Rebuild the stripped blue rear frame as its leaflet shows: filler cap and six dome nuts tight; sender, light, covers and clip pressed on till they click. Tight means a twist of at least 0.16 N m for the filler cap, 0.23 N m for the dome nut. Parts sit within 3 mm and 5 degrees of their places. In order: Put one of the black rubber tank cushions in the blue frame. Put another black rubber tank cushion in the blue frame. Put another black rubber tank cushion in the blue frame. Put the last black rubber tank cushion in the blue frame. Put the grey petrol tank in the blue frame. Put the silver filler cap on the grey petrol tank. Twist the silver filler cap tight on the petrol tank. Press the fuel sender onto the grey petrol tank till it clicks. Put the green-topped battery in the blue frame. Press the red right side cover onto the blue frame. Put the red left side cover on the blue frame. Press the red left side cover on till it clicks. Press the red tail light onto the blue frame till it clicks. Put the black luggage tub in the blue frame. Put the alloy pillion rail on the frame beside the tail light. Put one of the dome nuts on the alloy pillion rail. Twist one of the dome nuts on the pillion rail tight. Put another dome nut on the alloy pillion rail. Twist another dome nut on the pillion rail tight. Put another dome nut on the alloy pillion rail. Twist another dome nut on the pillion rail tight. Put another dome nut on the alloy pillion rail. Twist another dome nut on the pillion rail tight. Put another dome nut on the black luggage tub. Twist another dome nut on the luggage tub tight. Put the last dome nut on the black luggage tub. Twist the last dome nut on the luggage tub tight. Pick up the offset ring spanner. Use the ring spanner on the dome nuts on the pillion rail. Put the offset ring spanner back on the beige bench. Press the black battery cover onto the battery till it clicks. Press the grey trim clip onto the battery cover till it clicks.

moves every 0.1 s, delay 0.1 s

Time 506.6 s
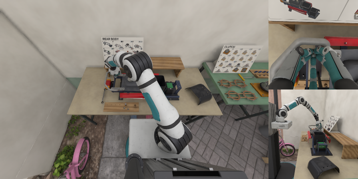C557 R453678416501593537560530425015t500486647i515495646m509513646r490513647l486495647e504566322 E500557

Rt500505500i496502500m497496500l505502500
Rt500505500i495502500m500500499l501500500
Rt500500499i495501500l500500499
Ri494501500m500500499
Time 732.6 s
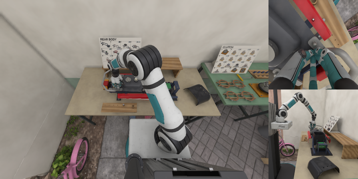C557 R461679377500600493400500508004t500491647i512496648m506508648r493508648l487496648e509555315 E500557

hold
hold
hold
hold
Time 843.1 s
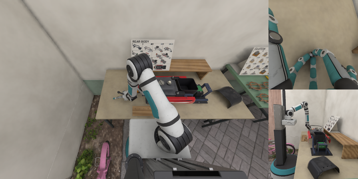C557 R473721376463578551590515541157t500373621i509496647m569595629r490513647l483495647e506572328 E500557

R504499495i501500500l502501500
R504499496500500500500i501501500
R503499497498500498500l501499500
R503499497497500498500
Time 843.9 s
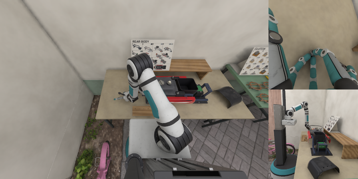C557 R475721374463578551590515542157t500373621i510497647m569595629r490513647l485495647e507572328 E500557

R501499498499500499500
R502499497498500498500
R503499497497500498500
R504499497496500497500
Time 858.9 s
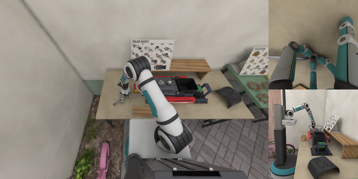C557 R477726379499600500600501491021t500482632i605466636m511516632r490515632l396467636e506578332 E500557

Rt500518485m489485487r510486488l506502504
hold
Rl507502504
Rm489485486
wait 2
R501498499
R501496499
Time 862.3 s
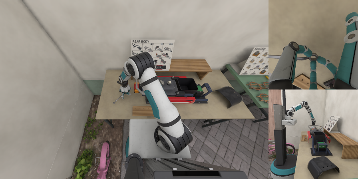C557 R477716379500600500600500491021t500482633i611464629m512515632r490514632l438480648e508570328 E500557

hold
hold
hold
R499495494500491500500
R498490488500481500500
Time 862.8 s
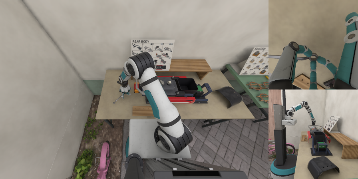C557 R477715379500600500600500492021t500482633i611464630m512515632r490514632l443481647e508570328 E500557

R496486482500472500500
R494484479500467499500
R493482478500464499500
R494481478500462499500
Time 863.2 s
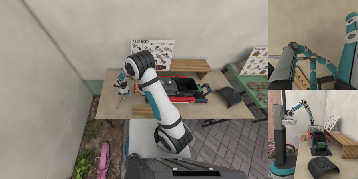C557 R475710371501600501594499535021t500482633i611464630m512515632r490514632l443481647e507564323 E500557

R494481477500461499500
R494482477500461499500
R494482477499462499500
R493482477499462498500
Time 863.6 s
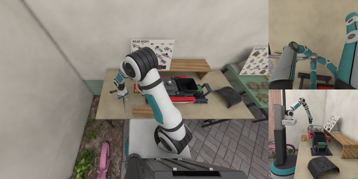C557 R472702362502600502560497580021t500482633i611464630m512515632r490514632l443481647e507557315 E500557

R493482477499461498500
R493481476499461498500
R494481476499462498500
R494482477499462498500
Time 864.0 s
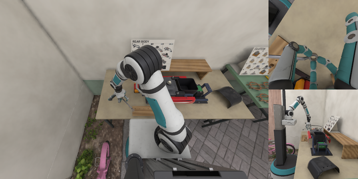C557 R468695352503600503506497600021t500482633i611464630m512515632r490514632l443481647e507551307 E500557

R494482477498462498500
R494482477498461498500
R494482477498461498500
R493481477499462498500
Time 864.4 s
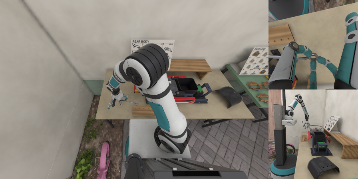C557 R465688343504600504451499587021t500482633i611464630m512515632r490514632l443481647e509545299 E500557

R495482478499463498500
R498483480498465497500
R505486485498471497500
R512490492499479499500
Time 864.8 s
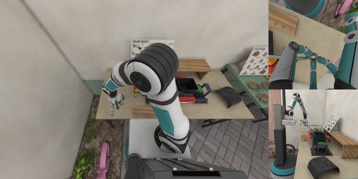C557 R463681335506600504413503550021t500482633i611464630m512515632r490514632l443481647e511540292 E500557

R522494499500488500500
R530497504500495499500
R534498508
R535499509
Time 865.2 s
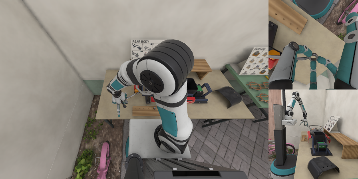C557 R475679335506600505407504535021t500482633i611464630m512515632r490514632l443481647e519536289 E500557

R535499508
R533499508
R528499507
R522499505
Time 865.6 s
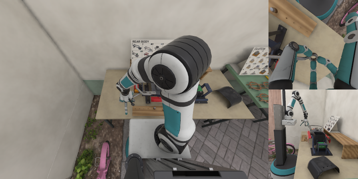C557 R487679338506600504407504536021t500482633i611464630m512515632r490514632l443481647e523535289 E500557

R512498502
R505499500
hold
hold
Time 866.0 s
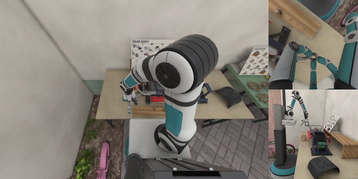C557 R491679339506600505407504536021t500482633i611464630m512515632r490514632l443481647e526534289 E500557

hold
R502498499499499501500
R503498498498498503500
R504498495498496504500
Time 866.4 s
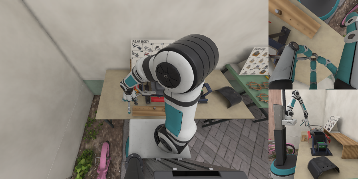C557 R492678339505600504406503535021t500482633i611464630m512515632r490514632l443481647e526534289 E500557

R506498492498494504500
R509499488498490503500
R513501484498487502500
R516501482499485501500
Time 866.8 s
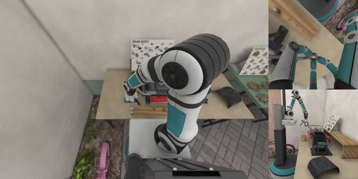C557 R495679334499600500402499521021t500482633i611464630m512515632r490514632l443481647e530533286 E500557

R517500482500484501500
R517500484500484500500
R516500486500486500500
R512500490500491500500
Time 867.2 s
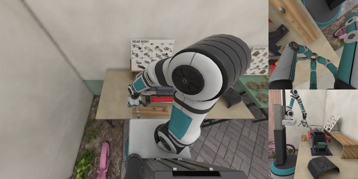C557 R501679328498600500400498501021t500482632i611464630m512515632r490515632l443481647e533531283 E500557

R507500494499496500500
R504499497499497500500
R504499498500497500500
R502499499
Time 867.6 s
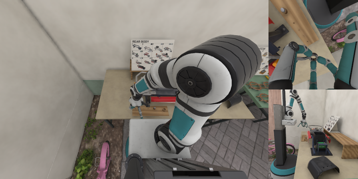C557 R503679326498600499400498493021t500482633i611464630m512515632r490514632l443481647e535531281 E500557

R500499501500501500500
R498499503500503500500
R497499503500505500500
R497499504501504500500
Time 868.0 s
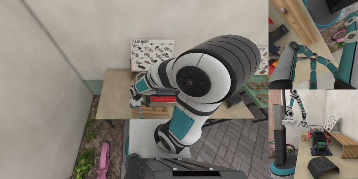C557 R503679327498600499400498496021t500482632i611464630m512515632r490515632l443481647e534531282 E500557

R498499503
R502499500500498500500
R505500498500496500500
R504501498501498500500
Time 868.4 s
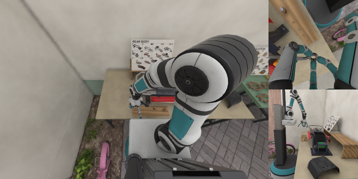C557 R503679327498600499400498496021t500482632i611464630m512515632r490515632l443481647e534531282 E500557

R501501500
R500500501500501500500
hold
hold
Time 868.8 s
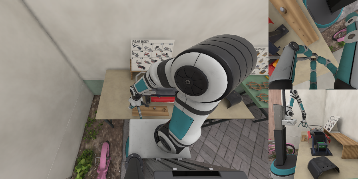C557 R503680327498600499400498496021t500482632i611464630m512515632r490515632l443481647e534531282 E500557

hold
R494499506501506500500
R487499512501513500500
R484500516500515500500
R485500517500516500500
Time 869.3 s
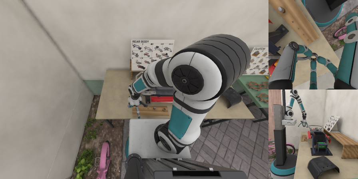C557 R500680329498600500400498505021t500482632i611464630m512515632r490515632l443481647e532532284 E500557

R486499518500516500500
R487498519500516500500
R488499520500516500500
R489499520501515500500
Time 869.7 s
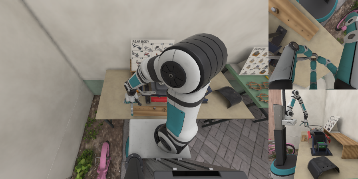C557 R493680337499600500404499528021t500482632i611464630m512515632r490515632l443481647e528534289 E500557

R491499521501515500500
R492499521500516501500
R494499522500516500500
R495499521501515500500
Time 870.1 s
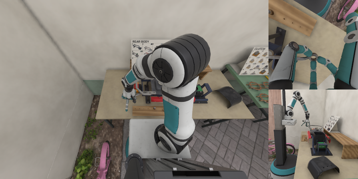C557 R489680345499600500413499549021t500482632i611464630m512515632r490515632l443481647e525536294 E500557

R498499513501509500500
hold
R503498495500496500500
R505498489500492500500
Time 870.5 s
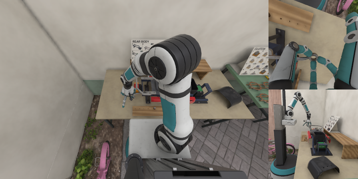C557 R487680351499600501421499561021t500482632i611464630m512515632r490515632l443481647e524538297 E500557

R505499487500491500500
R505499488500492500500
R504499493
hold
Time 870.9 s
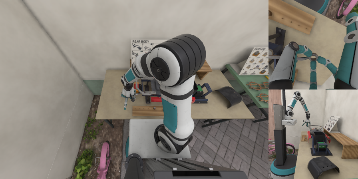C557 R488680347499600500415499552021t500482632i611464630m512515632r490514632l443481647e525537295 E500557

hold
hold
R502500497501498499500
R503501494502496497500
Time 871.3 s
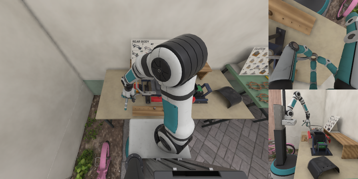C557 R488680346499600500414499551021t500482632i611464630m512515632r490515632l443481647e525537294 E500557

R504501492501495497500
R503500493501496498500
R501499501501501498500
R498499508501505498500
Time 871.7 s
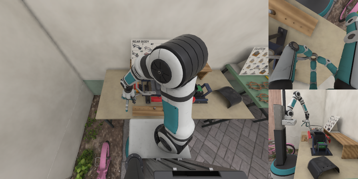C557 R489681344502600502411501546021t500482632i611464630m512515632r490514632l443481647e524536293 E500557

R500499503501502497500
R503499495501497497500
R503497494501497498500
R501495499501500499500
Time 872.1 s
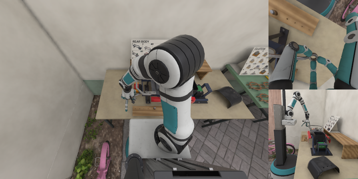C557 R489680344506600504412504547021t500482633i611464630m512515632r490514632l443481647e523536293 E500557

R501495501
R500495501
R500497500500500499500
R501498499
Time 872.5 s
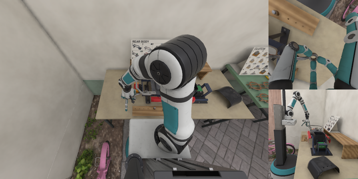C557 R489679345506600504412504548021t500482633i611464630m512515632r490514632l443481647e524536293 E500557

hold
hold
R496499507500505500500
R490499515500511500500
R485499523500516500500
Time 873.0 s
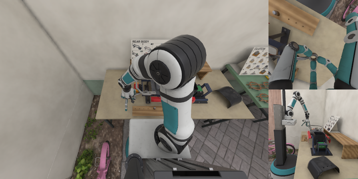C557 R488679346507600504414504550021t500482633i611464630m512515632r490514632l443481647e523537294 E500557

R482498528500519501500
R483498531500518501500
R487498533501515500500
R491498535501510500500
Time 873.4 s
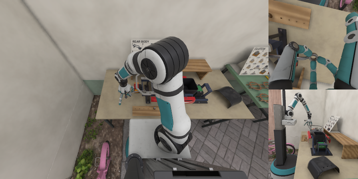C557 R481679357507600501429504570021t500482633i611464630m512515632r490514632l443481647e519541301 E500557

R495498536501506500500
R499499537
R501499538
R501499538
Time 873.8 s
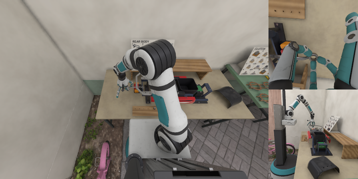C557 R479679373507600501437504577021t500482633i611464630m512515632r490514632l443481647e516547309 E500557

R501498537
R500498537
R501499538
R503499537500501500500
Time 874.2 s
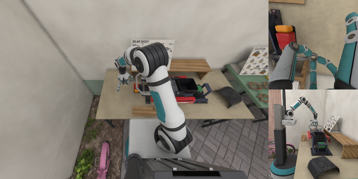C557 R479678390507600501437504577021t500482633i611464630m512515632r490514632l443481647e515555318 E500557

R506499535500503500500
R511499532501506500500
R515499528501509500500
R517498522501510500500
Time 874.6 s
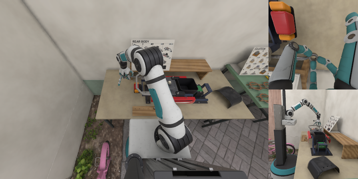C557 R481679405507600500440504580021t500482633i611464630m512515632r490514632l443481647e515563326 E500557

R516498516501509500500
R510498508501506500500
hold
hold
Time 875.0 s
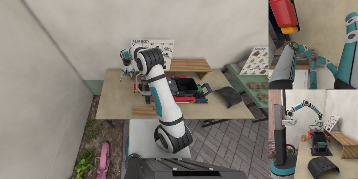C557 R487679412507600500451503587021t500482633i611464630m512515632r490514632l443481647e518566330 E500557

R501499499
hold
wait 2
R501498498500499501500
R501497496500498502500
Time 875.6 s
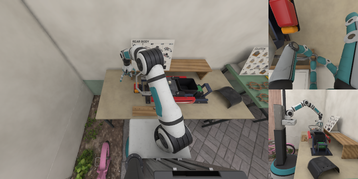C557 R487679413507600500451503587021t500482633i611464630m512515632r490514632l443481647e518566330 E500557

R501497492500496503500
R500498488500493504500
R500499483500489503500
R500500478500486502500
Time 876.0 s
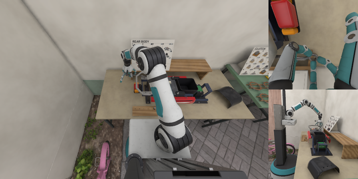C557 R487678410503600500446501584021t500482633i611464630m512515632r490514632l443481647e519563328 E500557

R501500474500483502500
R503500473500482501500
R505499474500483500500
R506499476500485500500
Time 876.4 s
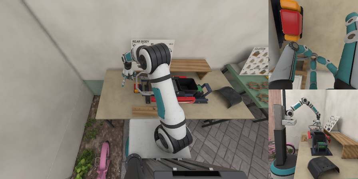C557 R487679399500600501425499566021t500482633i611464630m512515632r490514632l443481647e520555321 E500557

R504499483500490500500
R502500490499495500500
R502500495499496500500
R502499496500496500500
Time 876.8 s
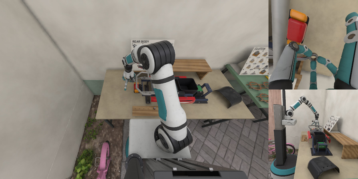C557 R488679393500600501417499556021t500482633i611464630m512515632r490514632l443481647e521553319 E500557

R501498498
R501498501500501500500
R500499504500504500500
R500499505500505500500
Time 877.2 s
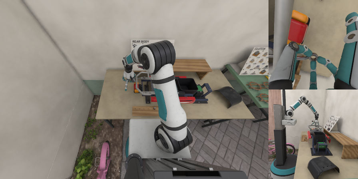C557 R488679393500600501416499554021t500482633i611464630m512515632r490514632l443481647e521553319 E500557

R500498504500504500500
R501498503
R502499498501499500500
R504499494501496500500
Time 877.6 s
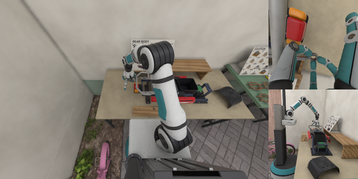C557 R488679395499600501419499558021t500482633i611464630m512515632r490514632l443481647e521554320 E500557

R503499496
R501500499500500499500
hold
R501500500
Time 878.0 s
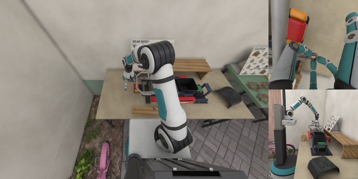C557 R488680394500600501417499556021t500482633i611464630m512515632r490514632l443481647e521553320 E500557

hold
hold
hold
R499499508500506500500
R498499516500512500500
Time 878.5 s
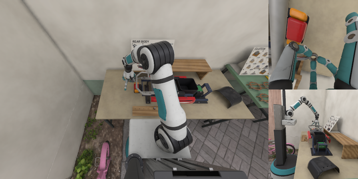C557 R488680394500600501418500557021t500482633i611464630m512515632r490514632l443481647e521554320 E500557

R498499520500515500500
R499498520500515500500
R500498521501514500500
R501499521501514500500
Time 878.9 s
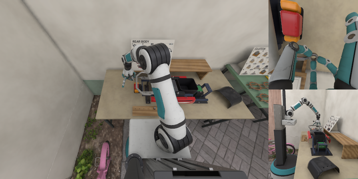C557 R486680401500600500430500572021t500482633i611464630m512515632r490514632l443481647e520558324 E500557

R502499520500515500500
R503499520500515500500
R504498520501514500500
R505498521501514500500
